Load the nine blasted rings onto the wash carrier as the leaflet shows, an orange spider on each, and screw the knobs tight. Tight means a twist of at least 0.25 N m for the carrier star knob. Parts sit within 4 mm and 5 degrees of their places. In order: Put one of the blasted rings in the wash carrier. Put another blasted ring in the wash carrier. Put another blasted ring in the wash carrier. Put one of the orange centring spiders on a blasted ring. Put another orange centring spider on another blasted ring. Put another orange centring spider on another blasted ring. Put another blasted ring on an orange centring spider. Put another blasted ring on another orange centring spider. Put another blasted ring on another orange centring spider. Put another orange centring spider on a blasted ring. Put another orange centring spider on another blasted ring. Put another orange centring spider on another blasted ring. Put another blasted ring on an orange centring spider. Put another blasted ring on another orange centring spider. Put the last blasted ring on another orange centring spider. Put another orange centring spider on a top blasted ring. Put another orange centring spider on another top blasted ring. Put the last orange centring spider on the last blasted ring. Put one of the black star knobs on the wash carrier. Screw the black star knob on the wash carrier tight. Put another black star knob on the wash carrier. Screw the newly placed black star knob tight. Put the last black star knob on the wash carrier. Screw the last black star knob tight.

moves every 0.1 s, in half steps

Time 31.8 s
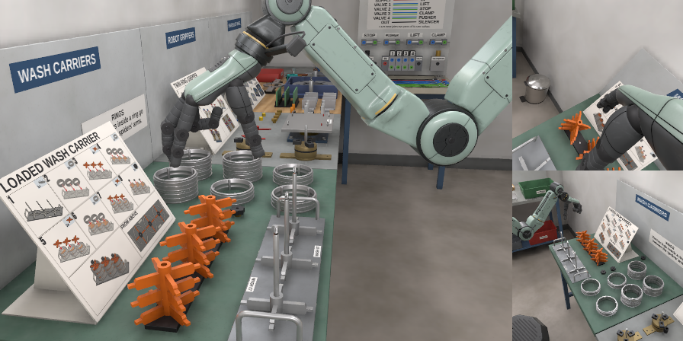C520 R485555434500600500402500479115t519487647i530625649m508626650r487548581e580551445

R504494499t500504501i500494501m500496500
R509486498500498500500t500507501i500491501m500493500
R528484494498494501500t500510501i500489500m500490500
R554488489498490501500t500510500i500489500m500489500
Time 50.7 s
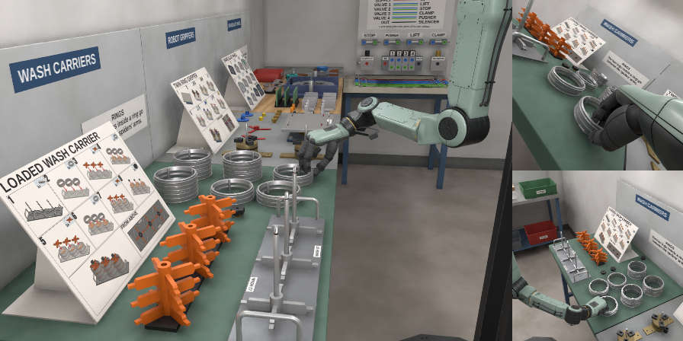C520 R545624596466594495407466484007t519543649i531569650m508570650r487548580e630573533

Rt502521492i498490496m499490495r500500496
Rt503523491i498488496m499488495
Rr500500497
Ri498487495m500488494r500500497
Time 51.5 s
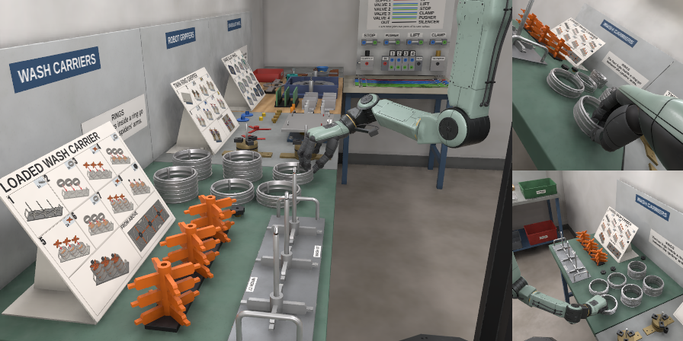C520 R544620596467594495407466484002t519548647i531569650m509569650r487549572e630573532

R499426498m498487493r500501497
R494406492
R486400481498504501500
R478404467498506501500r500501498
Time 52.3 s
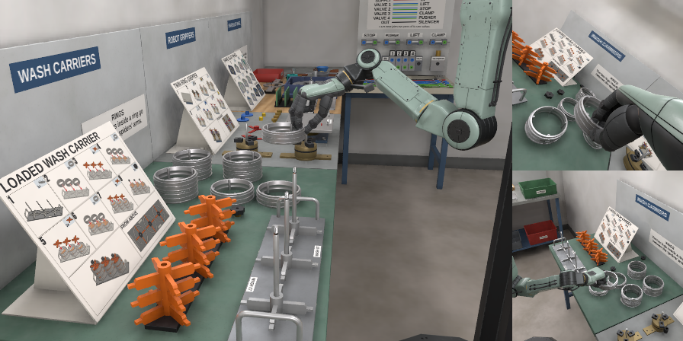C520 R535584581467594498406467494002t519547647i531569650m509569650r486551567e633573528

R467446422500514503500
R472456423500514503500
R476464425500512503500
R481470429500512503500
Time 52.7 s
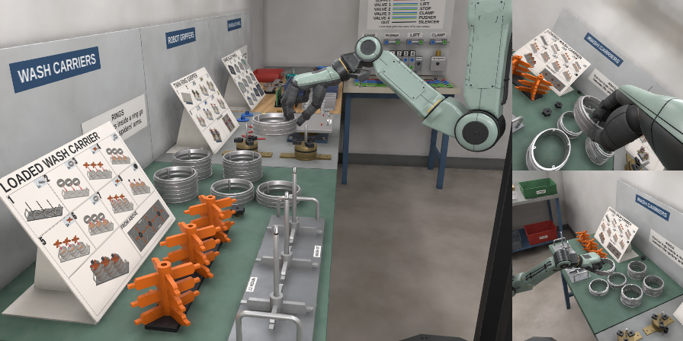C520 R529574564467594502406467504002t519547647i531568650m509569650r486551567e638572525

R485474431500512503500
R488478431500510503500
R492484433498510501500
R493484435498510501500t504519493
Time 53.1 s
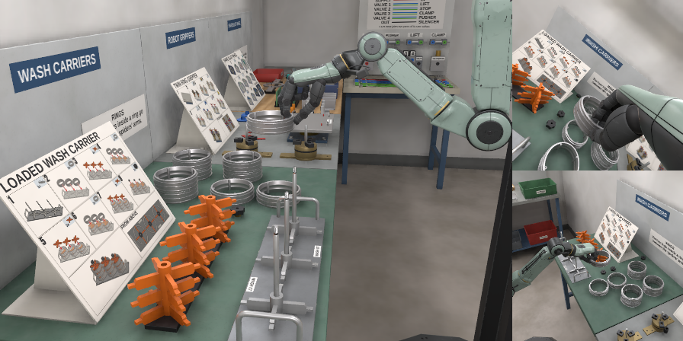C520 R526569549467594505406467512002t519547647i531568650m509569650r486551567e643572527

R496486435500510503500
R501488434500510503500
R502492433498510501500
R505492434498510501500
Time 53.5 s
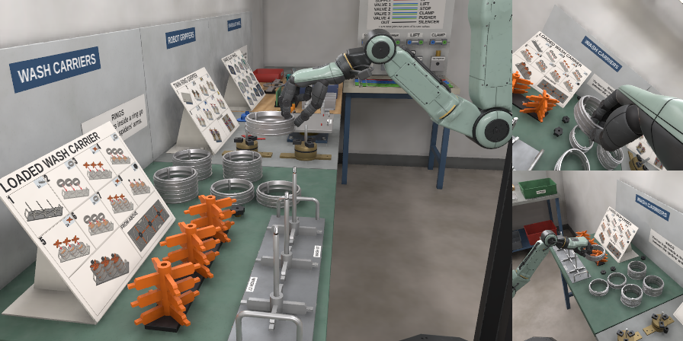C520 R526567535467594508408466520002t520547647i531569650m509569650r486551567e644572530

R506494435498510501500
R509496436498510501500
R512498436500510500500
R515500434500510500500
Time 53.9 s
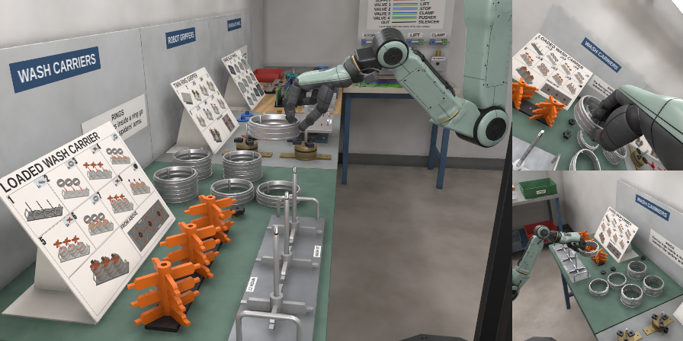C520 R528566521467594510410466528002t520547647i531569650m509569650r486551567e641572534

R518504431500510500500
R520506430500510500500
R522512426500510500500
R527520422499510498500
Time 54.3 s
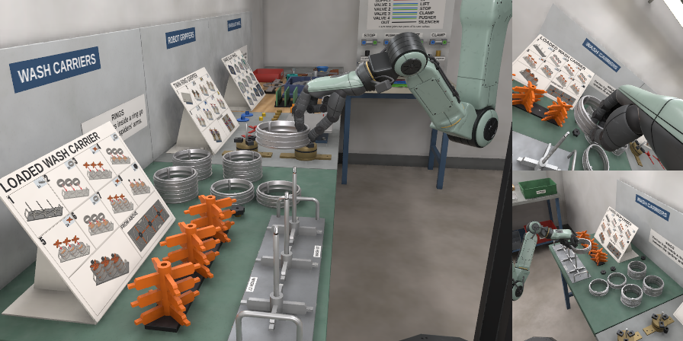C520 R532568505468594513413465536002t520547647i531569650m509569650r486551567e635573533

R526526435499510498500
R519530453500506500500
R511528474499502498500
R504522492499502498500
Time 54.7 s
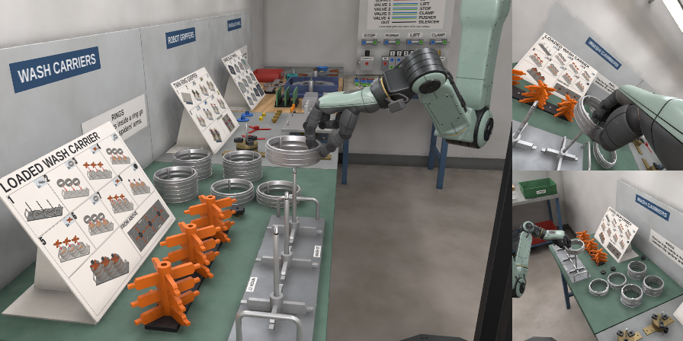C520 R536574494468594515415465541002t520547647i531569650m509569650r486551567e633573532

R502514499t504518493m498486492
hold
hold
hold
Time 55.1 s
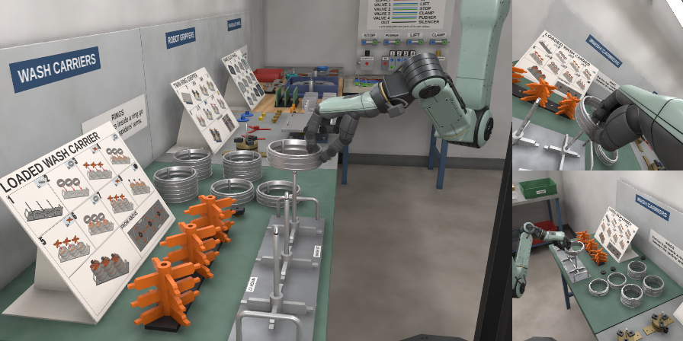C520 R536576494469594515416466541002t520547647i531569650m507568649r486551567e633573532

Rm500488493
hold
hold
R498510501502498499500
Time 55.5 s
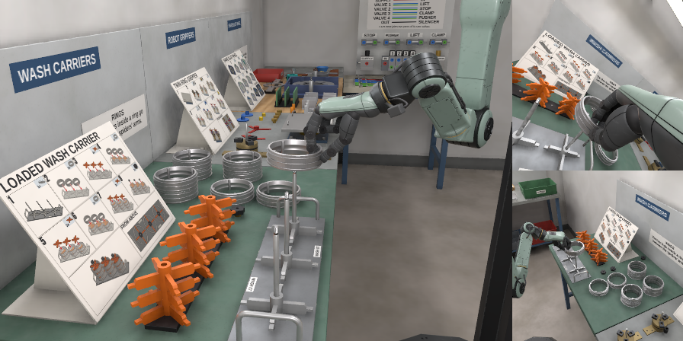C520 R536576494469594515415466541002t520547648i531569650m508568649r486551567e633573532

R500524503500494497500
R500548503499494498500
R500568503499494498500
R500584503
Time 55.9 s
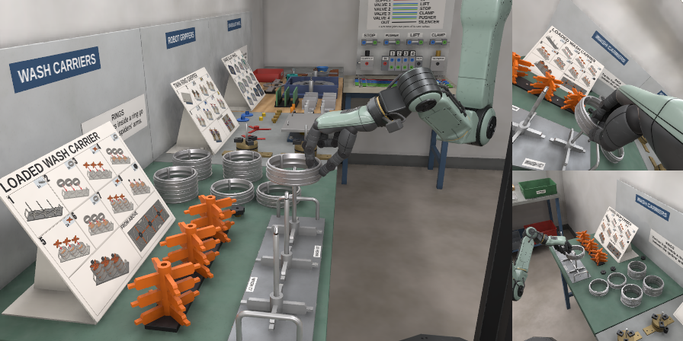C520 R536586494471595513413468538002t521547648i531569650m508568649r486551567e637572536

R500592500
R500590500
R500580500
R503568500
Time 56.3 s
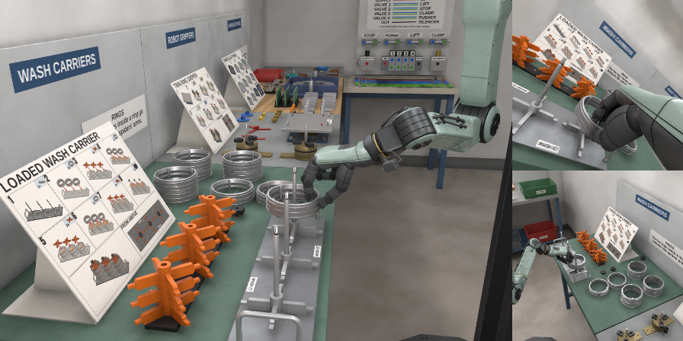C520 R536606494471595513413468537002t521547648i531569650m508568649r486551567e641572540

R503552500
R500538500
R500528500500500500500t502518494
R500520500
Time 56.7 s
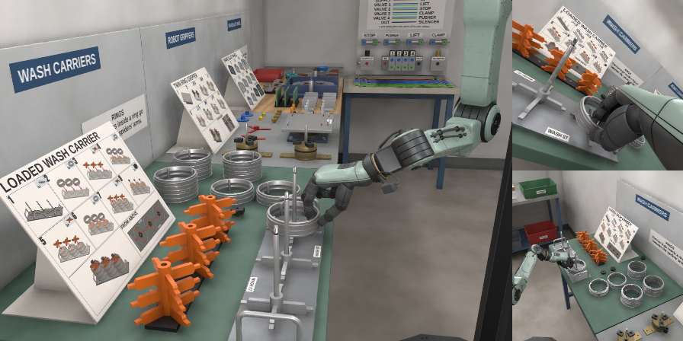C520 R536616494471595513413469537002t521547648i531569650m508568649r486551567e641572541

R500514500
R500508500
R500506500
hold
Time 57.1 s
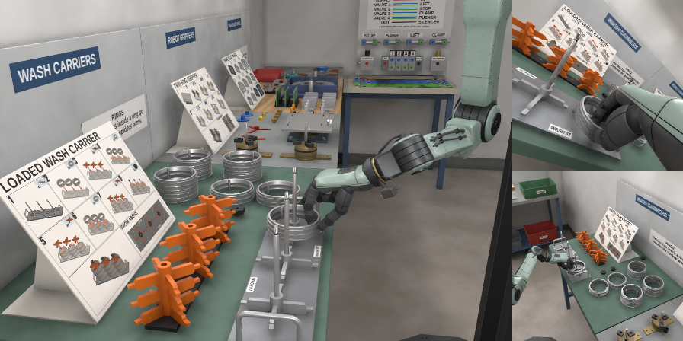C520 R536618494471595513413469537002t520546648i531568650m508567649r486551567e641572541

hold
Rt501510497i499494498m499494497
Rt500501500i500500501m500500501
Rt500499500i500501500m500501500
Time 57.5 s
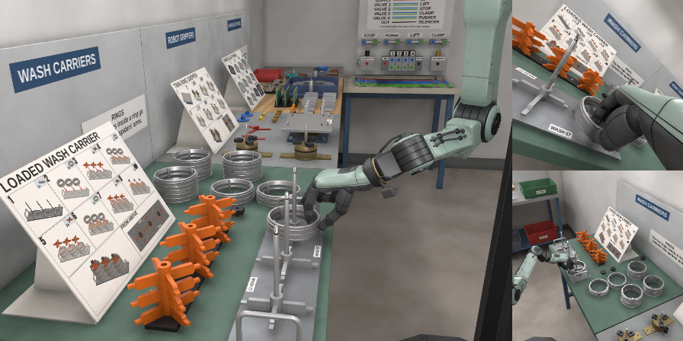C520 R536618494471595513413468537005t520546648i531570651m508569650r486551567e641572541

R498504501
Rt500499500i500500499m500500499
Rt500499500i500501500m500501500
Rt500495500i500505500m500505500r500500501
